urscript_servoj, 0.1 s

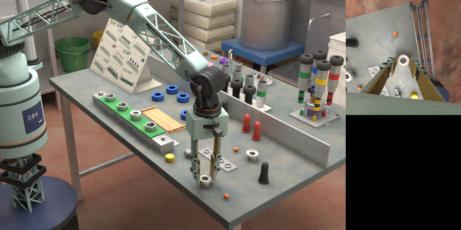R joints 10 61 62 0 57 40, 1026 -183 46, 1 0 -100, -77 -64 0, 44. Torso joints 123. Base. Camera 1433 -1360 939, -36 80 -47, 91 41 0
servoj([0.1806, 1.0714, 1.0756, -0.0038, 0.9888, 0.7015])
rq_move(191)
set_torso([0.123])
set_base([0.000, 0.000, 0.0000])

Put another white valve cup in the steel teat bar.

servoj([0.1806, 1.0690, 1.0754, -0.0037, 0.9914, 0.7015])
rq_move(198)
set_base([0.000, 0.000, -0.0001])
